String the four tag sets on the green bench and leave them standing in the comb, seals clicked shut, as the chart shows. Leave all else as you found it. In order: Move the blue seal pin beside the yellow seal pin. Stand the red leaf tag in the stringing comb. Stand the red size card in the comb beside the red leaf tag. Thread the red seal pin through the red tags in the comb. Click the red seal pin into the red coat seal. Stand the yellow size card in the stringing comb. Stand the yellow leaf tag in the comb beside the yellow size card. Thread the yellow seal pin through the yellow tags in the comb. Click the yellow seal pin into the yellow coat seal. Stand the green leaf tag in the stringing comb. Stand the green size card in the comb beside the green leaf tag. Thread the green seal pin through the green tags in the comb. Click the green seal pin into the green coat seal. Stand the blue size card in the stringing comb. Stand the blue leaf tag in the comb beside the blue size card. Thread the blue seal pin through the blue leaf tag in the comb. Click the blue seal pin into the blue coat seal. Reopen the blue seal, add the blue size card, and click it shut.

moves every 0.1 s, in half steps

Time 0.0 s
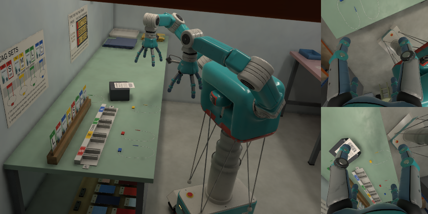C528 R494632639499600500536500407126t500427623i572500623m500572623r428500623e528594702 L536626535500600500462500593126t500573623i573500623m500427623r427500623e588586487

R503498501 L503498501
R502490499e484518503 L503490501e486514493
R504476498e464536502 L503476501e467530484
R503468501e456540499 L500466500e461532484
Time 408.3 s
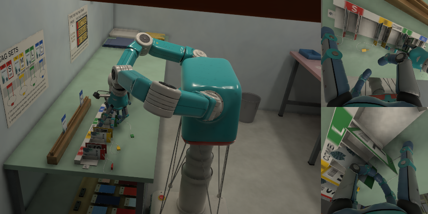C528 R460688560503597477600495492000t500495611i581500620m500506611r425500622e484610634 L465658522487597521418477553024t500519611i596500609m500481611r404500608e510598449

R496480500484506463500t500507495 L525530528492580506500e478506514
R496482500486506462500m500490493 L525530528490580507500
R496484500488506462500 L526530526490580507500
R494484500490508461500t500507495 L526530526492580506500
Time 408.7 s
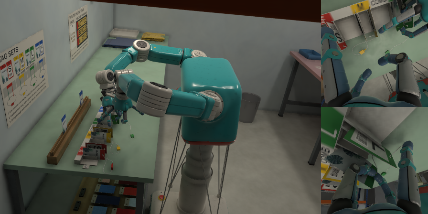C528 R459685559526591468595470490000t500494612i581500620m500506611r425500622e482620637 L470665527494598520458480589024t500519611i596500609m500481611r404500608e504600452

R492482501493508462500 L527530528492580506500
R489484500493508462500t500506495m500491493 L529530527492580506500e470510526
R489486500493508464500 L530530524492580506500e471508530
R492488501496506469500 L528530525492578506500e469512530
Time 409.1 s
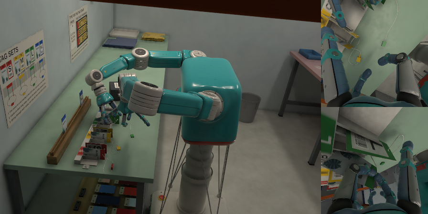C528 R457681559549578461581443487000t500494612i581500620m500506611r425500622e482629631 L476672533501599514518486597024t500519611i596500609m500481611r404500608e497603458

R494490500497506477500 L527532528492578506500e465516536
L524530531492580506500
L518528533492580506500
R503498501500500500500 L512528538492580508500
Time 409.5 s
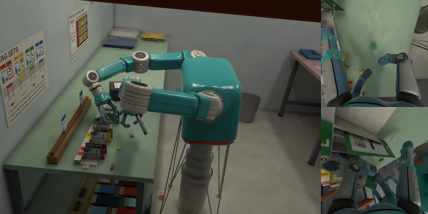C528 R456680559555572458575435486000t500494612i581500620m500506611r425500622e483633626 L481679539503600506571493570024t500519611i596500609m500481611r404500608e489607467

L506526539492576508500
L501520534493562505500e474510552
R502496499 L502512525495544504500
L502504514497524503500
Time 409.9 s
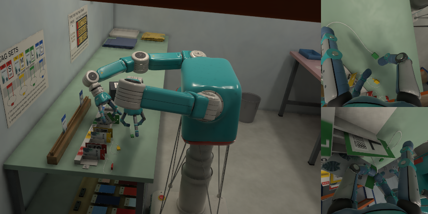C528 R456680559555572458574435486000t500494612i581500620m500506611r425500622e483633627 L481685547500600500596500527024t500519611i596500609m500481611r404500608e483609478

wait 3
L502498499
hold
hold
L502498499
hold
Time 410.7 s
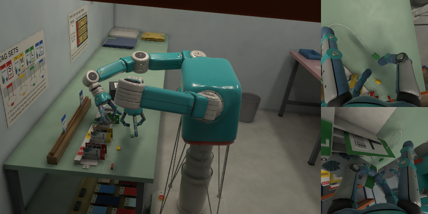C528 R456680559555572458574435486000t500494612i581500620m500506611r425500622e483633626 L481685547500600500597500526024t500519611i596500609m500481611r404500608e483610479

hold
L502512499
L502528499
L502540499502498499500
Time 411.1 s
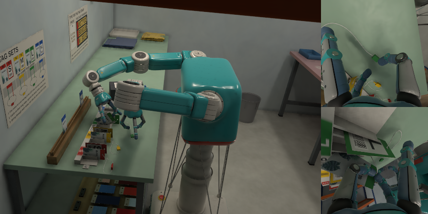C528 R456680559555572458574435486000t500494612i581500620m500506611r425500622e483633626 L481688547500600500597500526024t500519611i596500609m500481611r404500608e482612479

L502544499
L503536501
L501524502
L502518499
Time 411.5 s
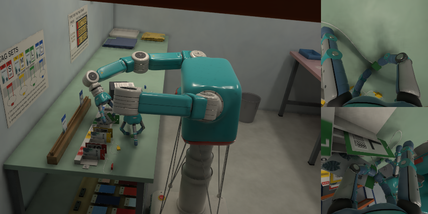C528 R456680559555572458574435486000t500494612i582500620m500506611r425500622e483633626 L481697547500600500596499527024t500519611i596500609m500481611r404500608e481617480

L502512499
hold
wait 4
L502498499
L502500499
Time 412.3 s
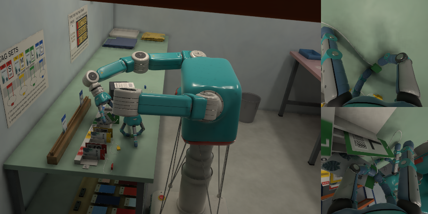C528 R456680559555572458574435486000t500494612i582500620m500506611r425500622e483633626 L481698547500600500596499527024t500519611i596500609m500481611r404500608e480618480

hold
hold
hold
L501498502
Lt500496500m500504500
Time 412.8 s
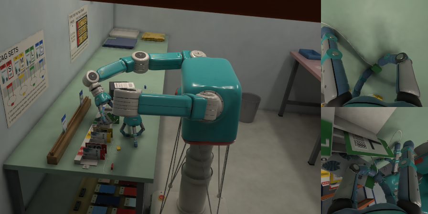C528 R456680559555572458574435486000t500494612i582500620m500506611r425500622e483633626 L481699547500600500596499527024t500519611i596500609m500482611r404500608e480619480

Lt500495500
L500498500m500504500
Lt500496500m500505500
Lt500496500
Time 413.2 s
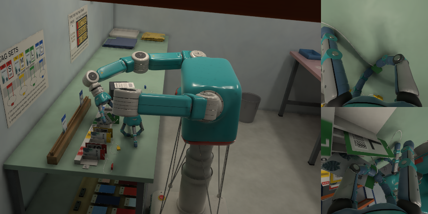C528 R456680559555572458574435486000t500494612i582500619m500506611r425500622e483633626 L481699547500600500596500527013t500513611i596500609m500487611r404500608e480619480

Lt500496500m500504500
Lt500500499m500501500
Lt500499498i499500501m500504497r502500502
Lt500497497i496500503m500507495r504500503
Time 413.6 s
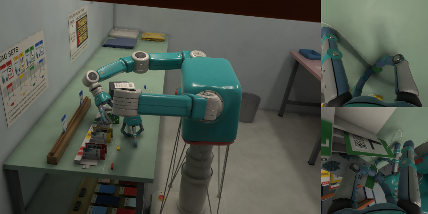C528 R456680559555572458574435486000t500494612i582500619m500506611r425500622e483633626 L481699547500600500596500527011t500512610i596500609m500488611r405500609e480619480

Lt500495497i495500505m500508495r505500504
Li495500504r505500504
Li495500504r505500504
L503494501i495500504r505500504
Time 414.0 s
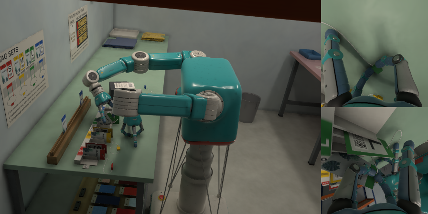C528 R456680559555572458574435486000t500494612i582500619m500506611r425500622e483633626 L481699547500600500596499527010t500512610i591500613m500489610r408500612e480619480

L503486501t500495497i495500504r505500504
L502476499500498500500i495500504r505500504
L498466496506486500500i494500504r506500504
L500462494513470501500i497500502r506500504
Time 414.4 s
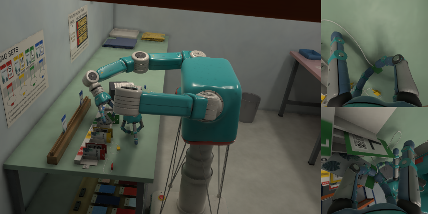C528 R456680559555572458574435486000t500494612i582500619m500506611r425500622e483633626 L481694547501600502595499531010t500511610i586500617m500488610r413500616e481616478

L499466492520454500500
L498472490526442500500i498500501m500508495r506500503
L495476489529436501500e532498441
L495480489530434500500e534498442
